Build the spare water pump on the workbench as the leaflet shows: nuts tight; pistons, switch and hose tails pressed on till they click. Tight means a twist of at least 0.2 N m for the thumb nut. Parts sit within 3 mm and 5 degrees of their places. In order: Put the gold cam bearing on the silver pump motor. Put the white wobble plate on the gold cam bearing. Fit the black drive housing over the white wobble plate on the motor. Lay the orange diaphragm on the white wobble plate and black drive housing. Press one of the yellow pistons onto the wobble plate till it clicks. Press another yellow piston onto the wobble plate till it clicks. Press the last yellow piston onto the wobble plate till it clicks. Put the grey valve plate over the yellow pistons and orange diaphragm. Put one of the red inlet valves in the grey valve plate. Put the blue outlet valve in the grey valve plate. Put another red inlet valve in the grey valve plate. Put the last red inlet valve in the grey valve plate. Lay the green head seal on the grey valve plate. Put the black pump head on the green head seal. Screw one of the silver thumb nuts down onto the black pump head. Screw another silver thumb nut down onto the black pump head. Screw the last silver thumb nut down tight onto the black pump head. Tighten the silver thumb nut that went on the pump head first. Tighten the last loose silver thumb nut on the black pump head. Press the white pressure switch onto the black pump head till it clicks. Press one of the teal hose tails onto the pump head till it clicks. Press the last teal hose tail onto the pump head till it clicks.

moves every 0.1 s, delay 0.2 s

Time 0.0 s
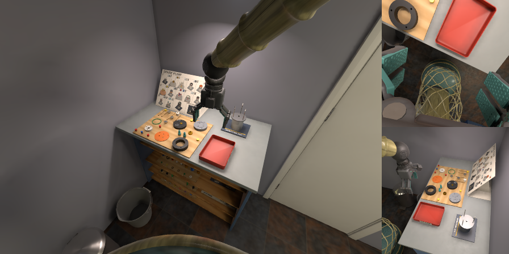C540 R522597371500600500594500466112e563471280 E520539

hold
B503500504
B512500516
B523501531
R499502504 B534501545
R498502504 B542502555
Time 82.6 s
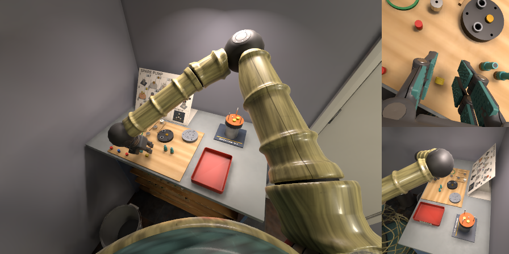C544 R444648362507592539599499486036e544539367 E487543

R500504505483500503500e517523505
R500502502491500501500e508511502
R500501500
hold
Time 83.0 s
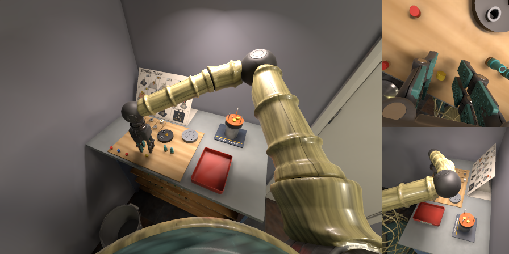C544 R445649365501600503599500486036e557551370 E487543

hold
hold
hold
hold
R499500499
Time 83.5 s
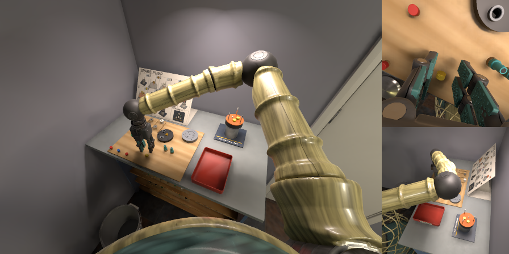C544 R445649365501600500599499486036e558552371 E487543

hold
hold
R500505498500501500491
R499510498
R499514498500501500500e497508502
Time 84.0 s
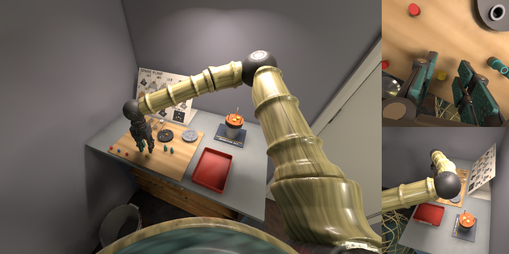C544 R445649365501600500599499486036e558552371 E487543

R499515499e499512503
R500513500500501501500e499510502
R500509500
R500504499
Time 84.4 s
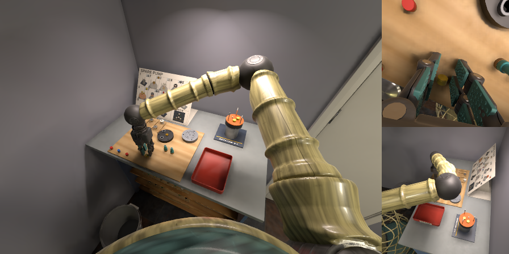C544 R444656364501600500599499485027e557556371 E487543

hold
R500500500
R500500500500500500482
hold
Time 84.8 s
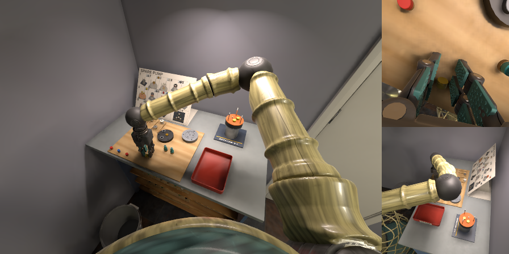C544 R444657364500600500599500484027e557557372 E487543

hold
hold
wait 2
R500498500501500499500
R500495500503500499500
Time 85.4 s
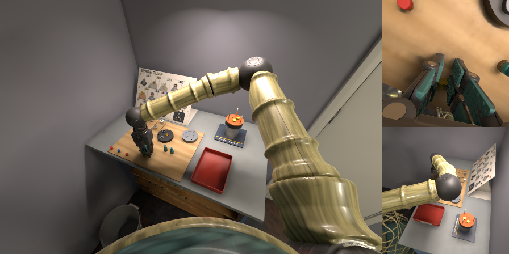C544 R444657364500600500599500484016e557557372 E487543

R499493499507500499500
R499493498512500498500
R500493498517499497500e482476494
R499493497521499496500e476474493
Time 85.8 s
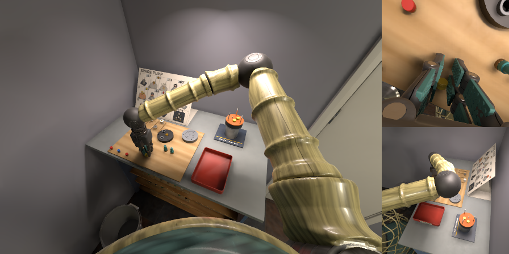C544 R444655364501600507599500484016e555554371 E487543

R499494496525500496500e465472490
R499495495528499496500e455471487
R499496494531499495500e447476485
R498496494532499495500e439482483
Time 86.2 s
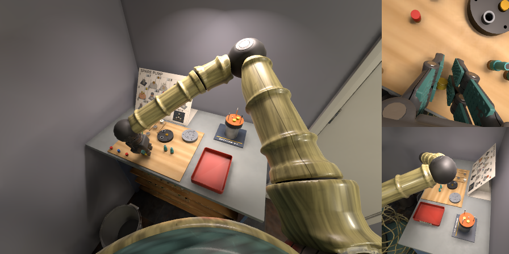C544 R444653363506592539599500485016e545542368 E487543

R498498494532500495500e434490481
R499499494531500495500e431496478
R499499493530500495500e432503476
R499499494529499495500e436509476
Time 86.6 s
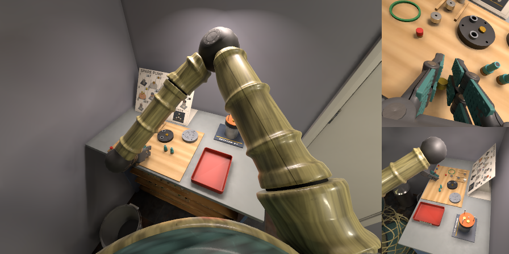C544 R444652361510565575599500486016e521535361 E487543

R499502494526499496500
R499504495522500497500
R499505496516500498500
R500505497512500498500
